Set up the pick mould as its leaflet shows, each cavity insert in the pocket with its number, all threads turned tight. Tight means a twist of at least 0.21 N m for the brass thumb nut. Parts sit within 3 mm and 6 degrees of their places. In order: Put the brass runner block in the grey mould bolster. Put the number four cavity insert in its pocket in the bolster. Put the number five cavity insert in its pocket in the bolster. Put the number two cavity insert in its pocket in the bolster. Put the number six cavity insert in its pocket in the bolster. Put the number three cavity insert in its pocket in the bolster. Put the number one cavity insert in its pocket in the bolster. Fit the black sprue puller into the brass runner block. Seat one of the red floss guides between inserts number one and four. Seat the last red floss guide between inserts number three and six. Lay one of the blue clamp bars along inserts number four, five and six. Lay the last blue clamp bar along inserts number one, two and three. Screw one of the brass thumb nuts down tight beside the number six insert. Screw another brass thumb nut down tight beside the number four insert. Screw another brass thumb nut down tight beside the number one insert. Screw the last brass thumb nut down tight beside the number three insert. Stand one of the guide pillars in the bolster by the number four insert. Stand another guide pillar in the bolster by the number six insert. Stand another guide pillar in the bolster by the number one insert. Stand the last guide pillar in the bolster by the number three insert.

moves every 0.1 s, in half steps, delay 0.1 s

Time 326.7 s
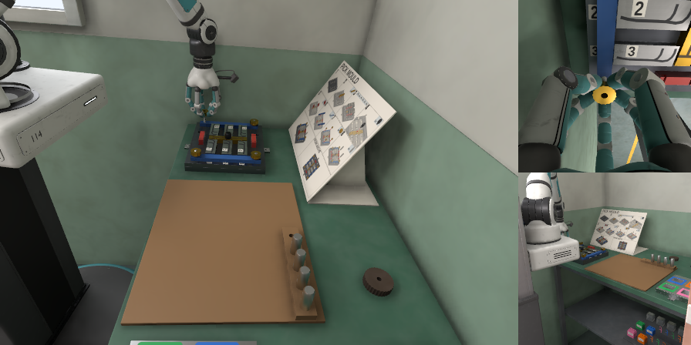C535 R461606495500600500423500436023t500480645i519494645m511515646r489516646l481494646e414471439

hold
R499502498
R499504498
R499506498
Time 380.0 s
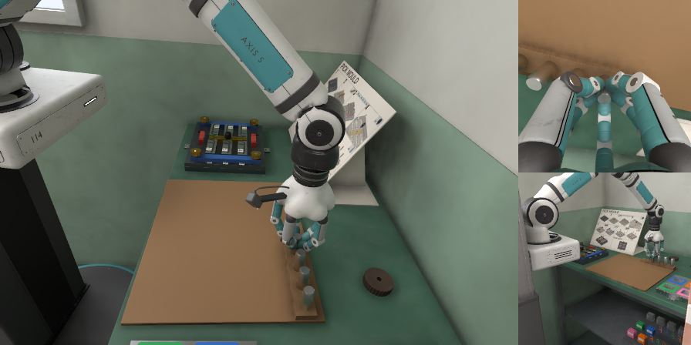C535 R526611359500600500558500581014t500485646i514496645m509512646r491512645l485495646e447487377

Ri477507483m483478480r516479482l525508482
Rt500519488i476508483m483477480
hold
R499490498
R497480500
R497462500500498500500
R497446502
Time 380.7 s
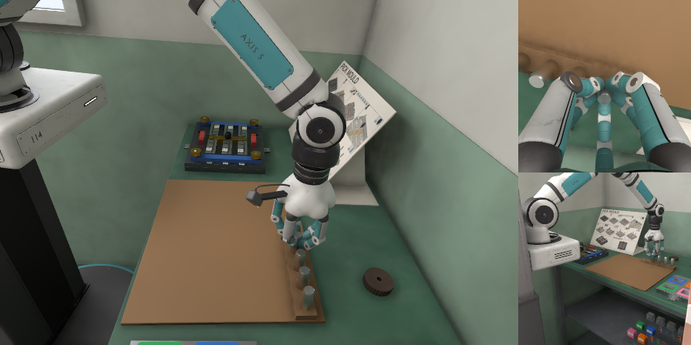C535 R526609359500600500558500581014t500485646i514496645m509512646r491512645l486495646e446486377

R494438516
R491442536
R486456564
R482470586
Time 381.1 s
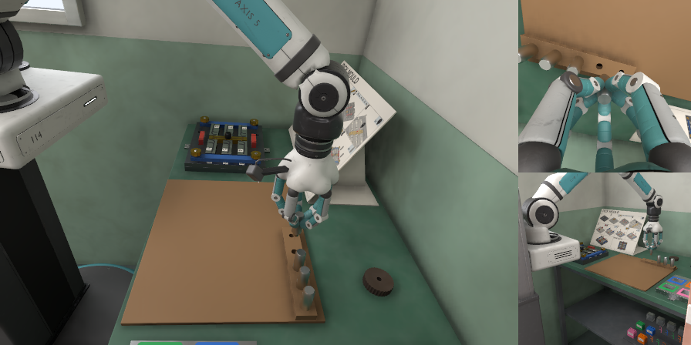C535 R525597363500600500557500582014t500485646i514496645m509512646r491512645l486495646e441479380

R478484604
R476494612
R476498615
R476498615
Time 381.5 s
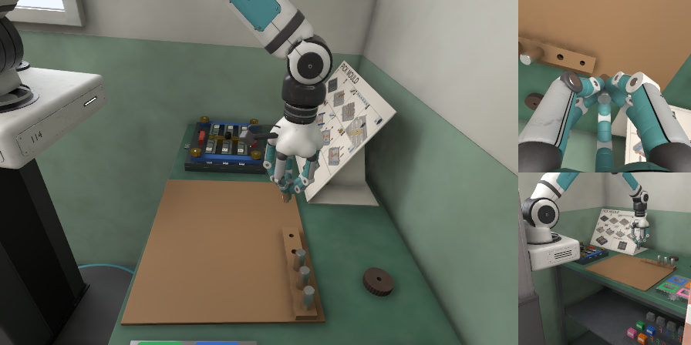C535 R521594384500600500557500582014t500485646i514496645m509512646r491512645l486495646e437473390

R474498616
R476498615
R476498615t500519487i477507484m483477479l525509481
R476498615
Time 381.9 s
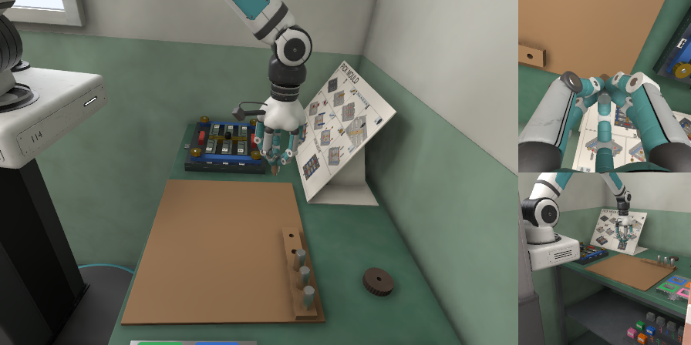C535 R516594410500600499557501582014t500485646i514496645m509512646r491512645l486495646e434471401

R476500615
R475504613t500520487i476507483m482476478r517479481l526509481
R477516607m482475477r517478480l527509480
R479528595i475508482m481475477
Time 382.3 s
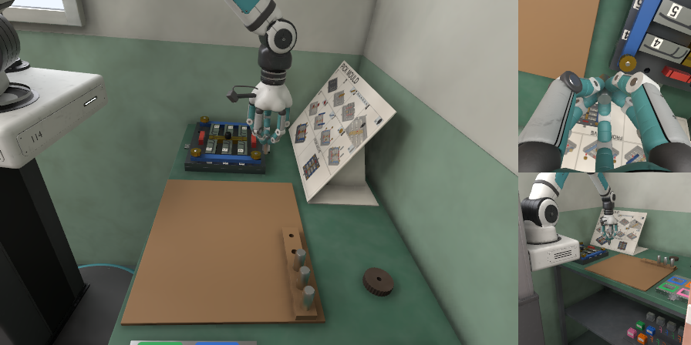C535 R511595436500600499557501582014t500486646i514496645m509512646r491512645l486496645e432471411

R484536575
R488540552
R492532527
R496518508
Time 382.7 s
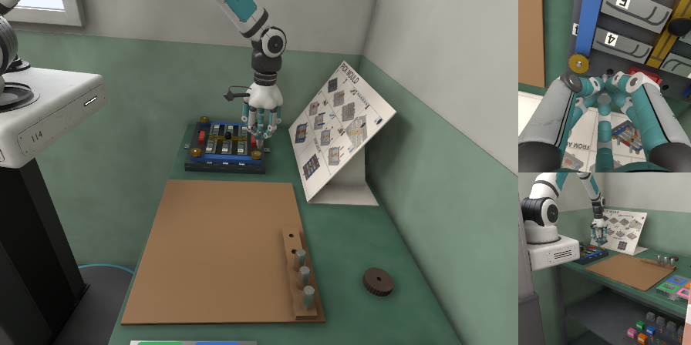C535 R508603453500600499557501582014t500486646i514496645m509512646r491512645l486496645e435476420

R497506500
hold
hold
hold
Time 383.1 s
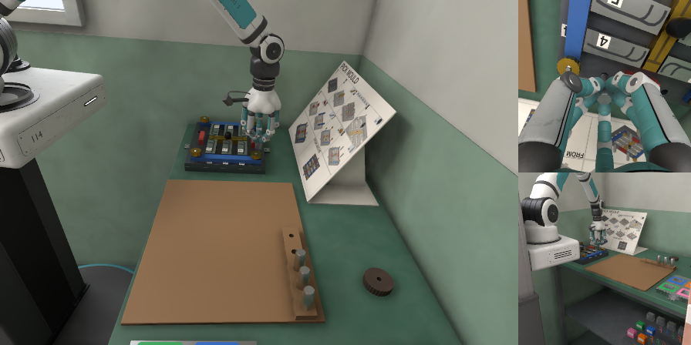C535 R507606454500600500557500582014t500486646i514496645m509512646r491512645l486496645e436478421

hold
R498496497
R499496496
Ri476508483
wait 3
R499500498
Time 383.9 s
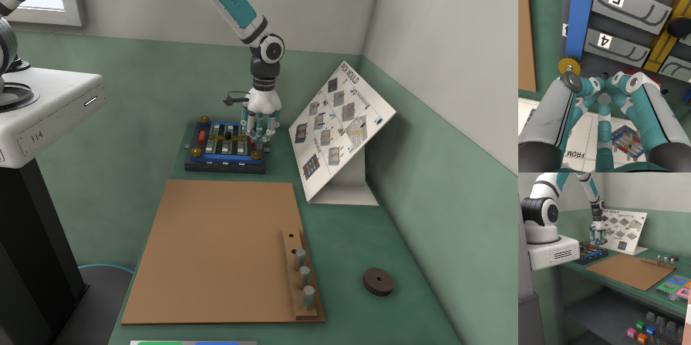C535 R507605454500600500557500582014t500486646i514496645m509512646r491512645l486496645e436478421

R499502498
R499502498
R499502498
R497504500
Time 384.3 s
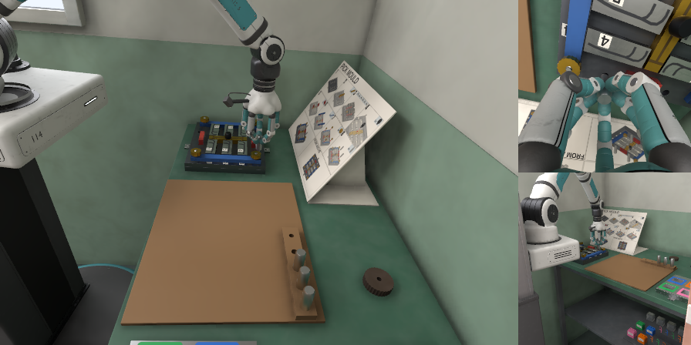C535 R508606454500600500557500582014t500486646i514496645m509512646r491512645l486496645e436478421

R497506500
R499508498
R498508497
R498506497
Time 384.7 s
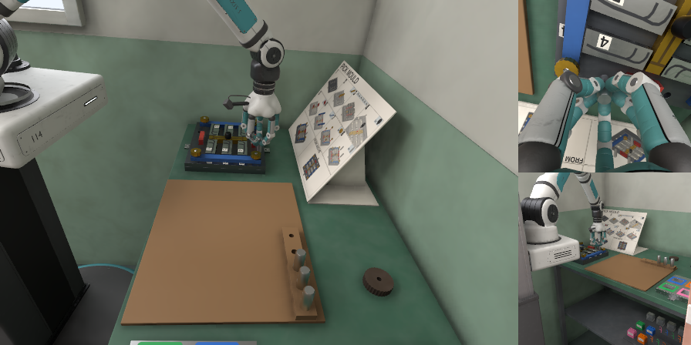C535 R508608454500600500557500582014t500486646i514496645m509512646r491512645l486496645e437479422

R499504498
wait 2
Rt500520486i476507484m481475476r517478481
hold
Rt500511494i487504493m489486490r509488492l514505492
Rt500500501i500501500m500499500r500499500l501500500
Rt500499500i501500500m500501500r500501500l499500500
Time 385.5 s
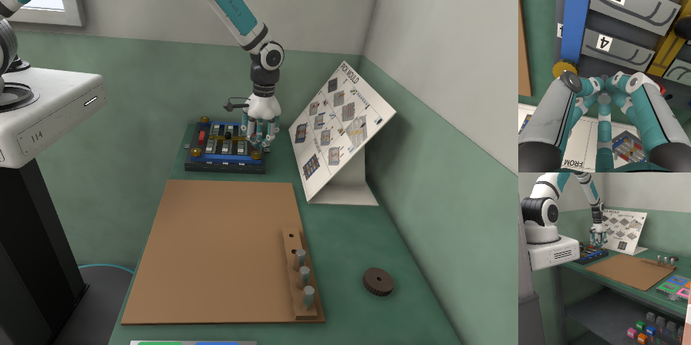C535 R508610454500600500557500582014t500485646i514495646m509512646r491512646l485495646e437480422

R496498498
Rt500500499i500500499m500500499r500500499l500500499
Rt500499499i501500499m500500499r500500499l500500499
Rt500496499i504499499m502503499r498503499l496499499
Rt500496499m503503499r498503499l496498499
Rt500497500m502503500l497499500
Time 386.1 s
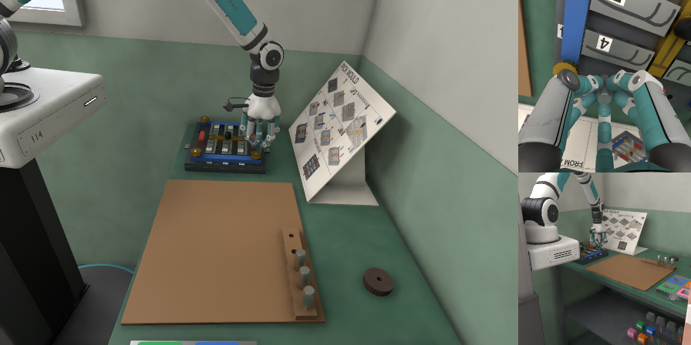C535 R507610454500600500557500582020t500482645i517495645m510514646r489515646l483495645e437480422

Ri502499501m502502501r499501501
Rt500499501r499501501l499500501
Rt500499501i501499501
Rt500499501i501499501m500501500l499499501
Rr500501501
hold
R499494498
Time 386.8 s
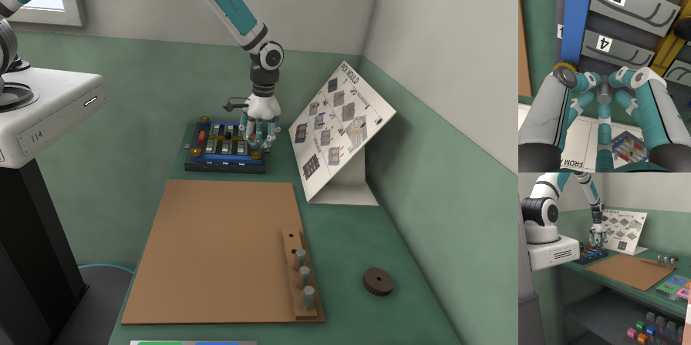C535 R507610454500600500557500582028t500478647i521493646m513518647r487518646l479493646e437480422

R499488498
R499478498
R498466497
R497464492
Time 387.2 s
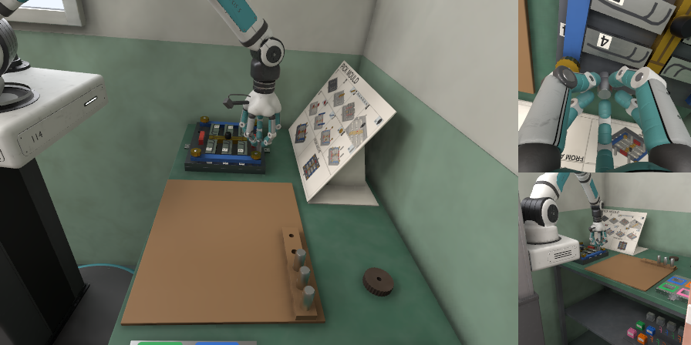C535 R508606454500600500557500582029t500478647i521493646m513518647r487518647l479493646e436479421

R500468483
R505478462
R509488437
R512494413
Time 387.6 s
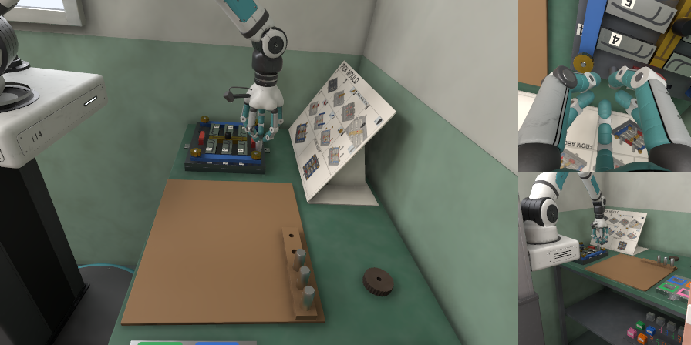C535 R509601448500600500557500582029t500478647i521493646m513518647r487518647l479493646e434475418

R515498396
R517498385
R519498381499502498500
R518498380
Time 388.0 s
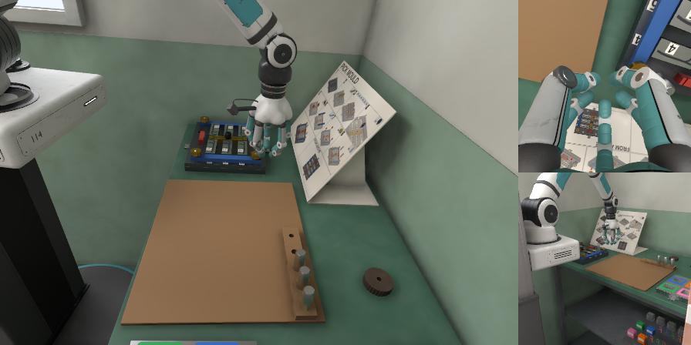C535 R513601426500600500558500582029t500478647i521493646m513518647r487518647l479493646e435473409

R516498381
R518498380
R518498380
R518498380
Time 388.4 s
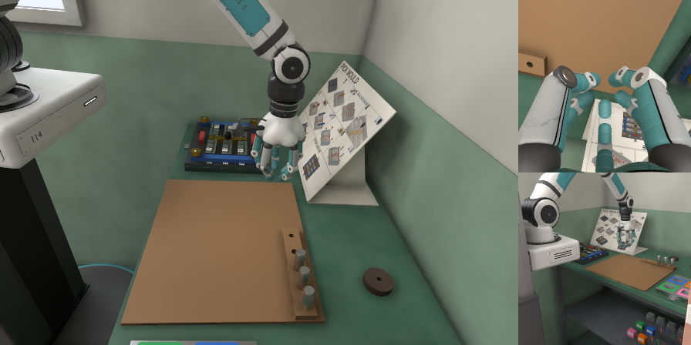C535 R517601400500600500558500581029t500478647i521493646m513518647r487518647l479493646e437474398

R519498381
R518498380
R518498380
R517498385
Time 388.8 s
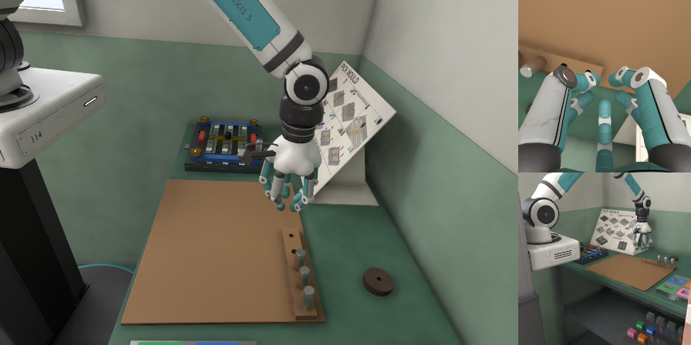C535 R522601374500600500558500581029t500478647i521493646m513518647r487518647l479493646e440477386

R516500394
R514502412
R510506434
R506506459
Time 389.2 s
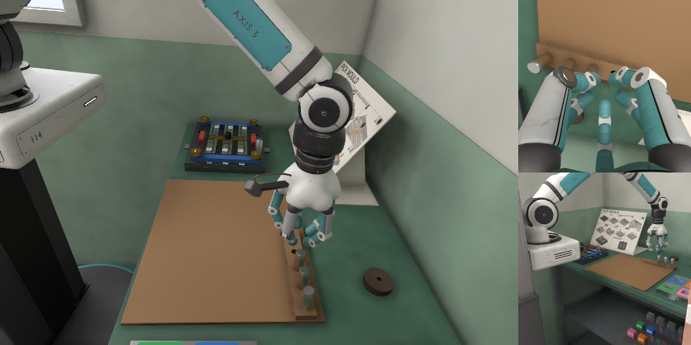C535 R526601353500600500558500581029t500478647i521493646m513518647r487518647l479493646e443482376

R499504481
R499502496
hold
hold
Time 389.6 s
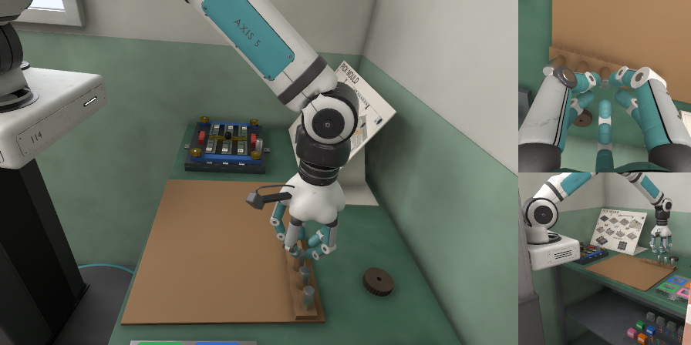C535 R526603349500600500558500581029t500478647i521493646m513518647r487518647l479493646e444484373

hold
hold
hold
R497498502
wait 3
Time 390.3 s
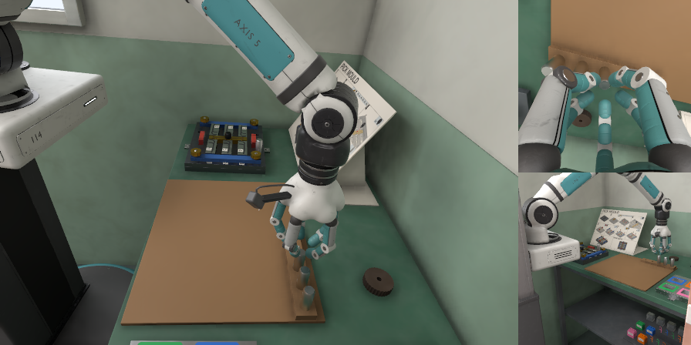C535 R526603349500600500558500581029t500478647i521493646m513518647r487518647l479493646e444484373

R500502500t500499500i501500500m501501500r499501500l499500500
R501508502
R501516502
R500522500501500502500t500499500i501500500
R497526500
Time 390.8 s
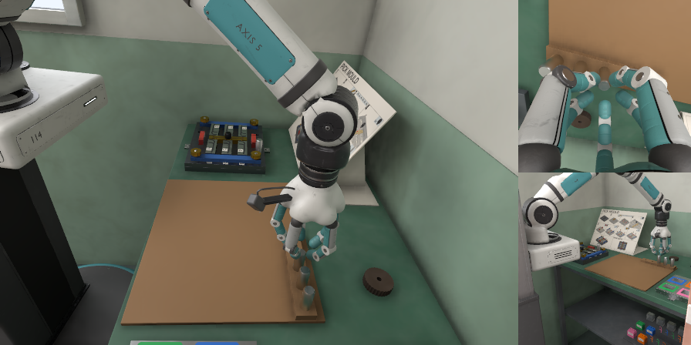C535 R527605349500600500558500581031t500477647i522493646m514519647r486519647l478493646e445485373

R497526500
R497518500
R499510498
R499504498
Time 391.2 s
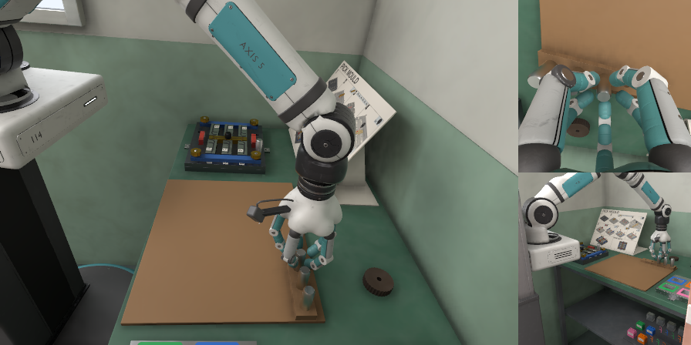C535 R526610349499600500558500581031t500476647i522493646m514519647r486519647l478493646e447489373

hold
hold
hold
Rt500503500i497501500m498497500r502497500l503501500
Rt500507500i494502500m496494500r504494500l506502500
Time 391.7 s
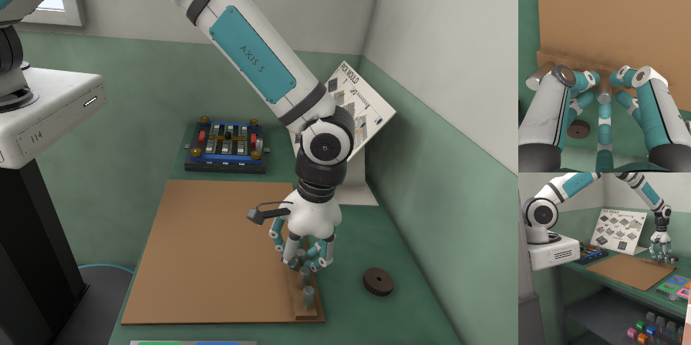C535 R527611349499600500558500581031t500477647i522493646m514519647r486519647l478493646e447489373

Rt500510500i491503500m494492500r503495500l509503500
Rt500505500i495501500m497496500r503495500l505502500
Rt500504500i495502500m497496500r503495500l505502500
Rt500508495i490503494m493490493r507490493l511504493
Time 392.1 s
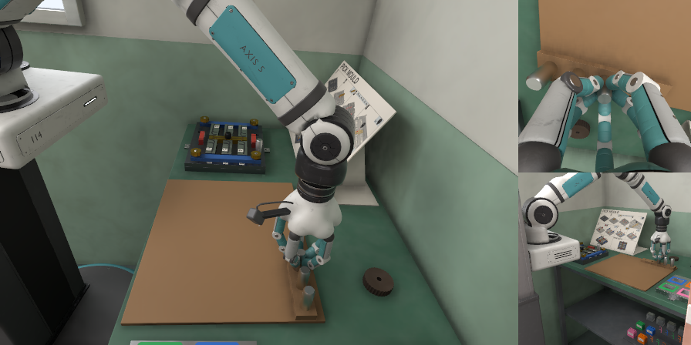C535 R527611349499600500558500581018t500484647i516495647m510514647r489514647l484495647e447489373

Rt500515491i480506487m487482486r513482486l521507486
Rt500516489i478507484m486480483r514481483l523507483
Rt500514491i481506487m487482485r513483486l520506486
Rt500514491
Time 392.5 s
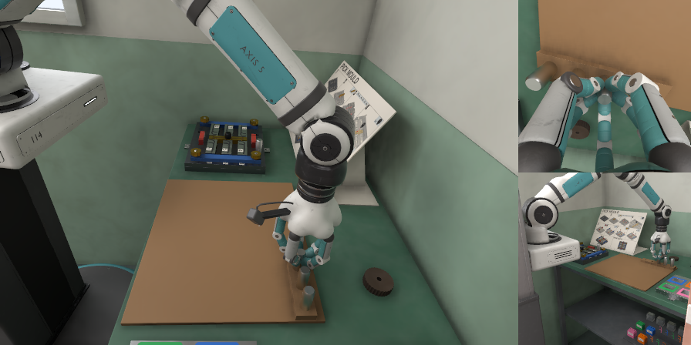C535 R527611349499600500558500581014t500486646i514495646m509512646r491512646l486495646e447489373

Rt500516490i479507485m485481484r514481485l522508484
Rt500518489i477508483m484479482r515480483l524508483
Rr516479482l525508482
R498492501m484479481
R498484501
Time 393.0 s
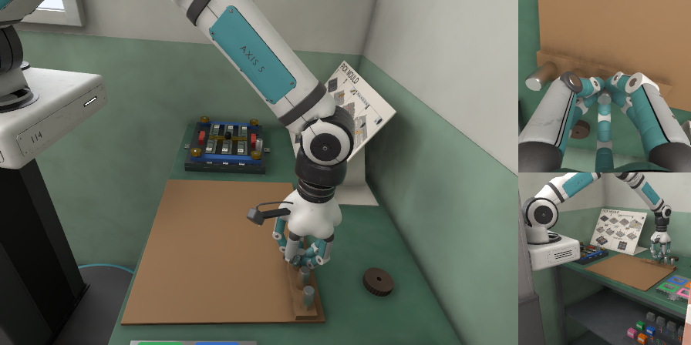C535 R527611349499600500558500581014t500486646i513495646m509512646r491512646l486495646e447489373

R497470500r516480482
R497454500
R493442507
R485438520499500498500
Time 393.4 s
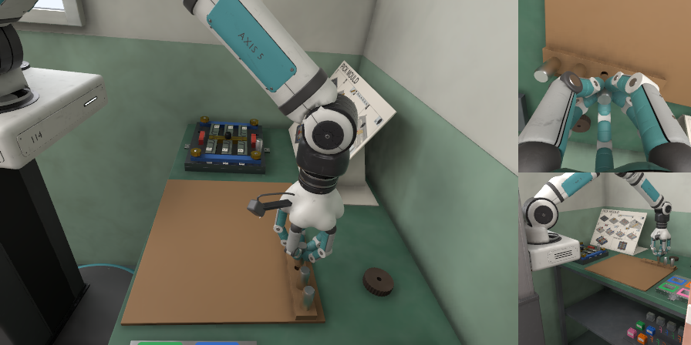C535 R527605349500600500558500581014t500486646i513495646m509512646r491512646l486495646e445486373

R470448541
R458462562
R447478581
R441490593
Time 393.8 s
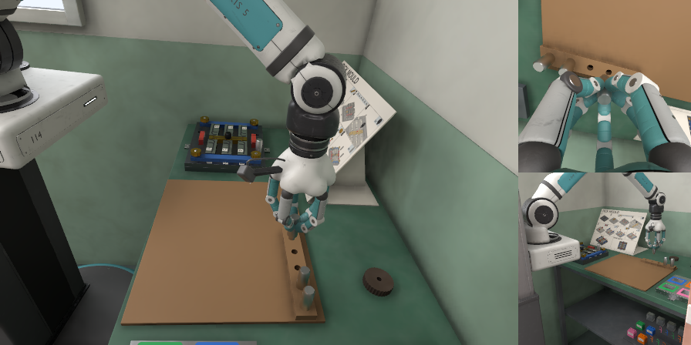C535 R521595358500600499558500581014t500486646i513495646m509512646r491512646l486495646e438476378

R435498599
R434498600
R433498599
R433498599
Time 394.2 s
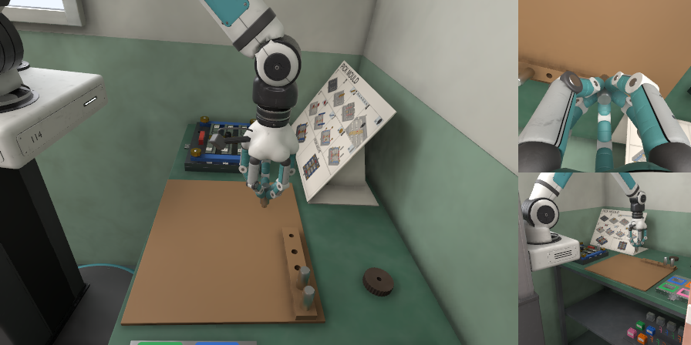C535 R508594379501600499558500581014t500486646i513495646m509512646r491512646l486495646e429466388

R434498600
R434498600
R434498600
R433498599
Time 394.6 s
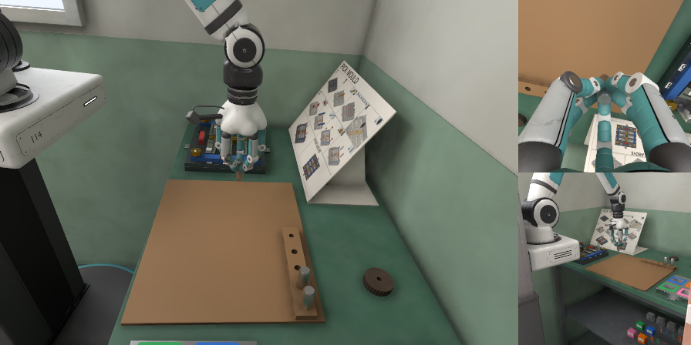C535 R493594401501600499558501581014t500486646i513495646m509512646r491512646l486495646e420460397

R433498599503500500500
R435498599
R435498599
R434500600
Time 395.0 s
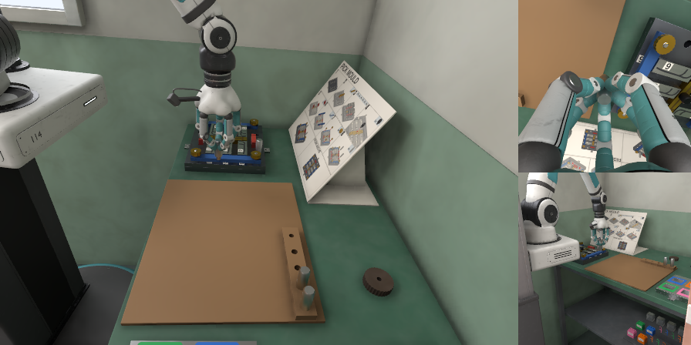C535 R479594423501600499558500581014t500486646i513495646m509512646r491512646l486495646e411457404

R436510597
R440524589
R451534573
R466540556
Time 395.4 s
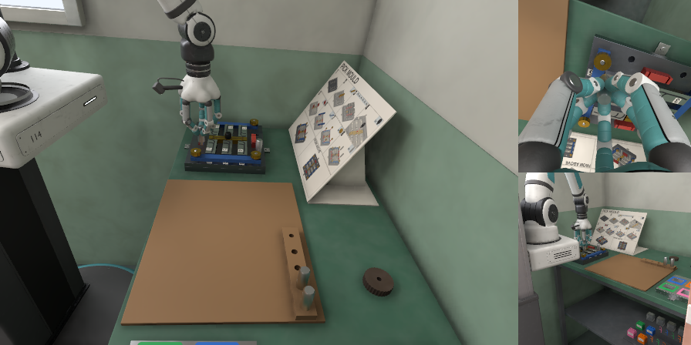C535 R465597444501600499558500581014t500486646i513495646m509512646r491512646l486495646e407456412

R478538535
R489526515
R497512502
R498504497
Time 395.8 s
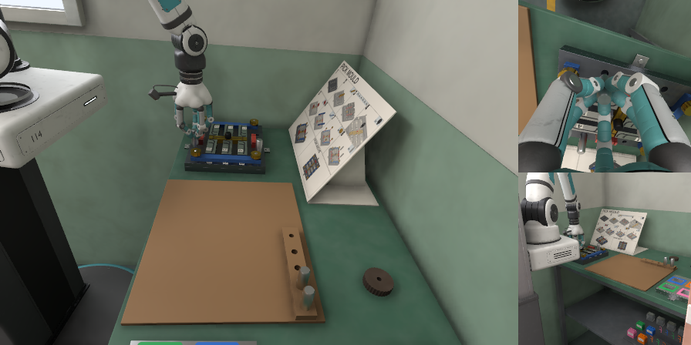C535 R460605453500600500558500581014t500486646i513495646m509512646r491512646l486495646e411459418

hold
hold
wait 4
R500496497
Rt500518488r517481483
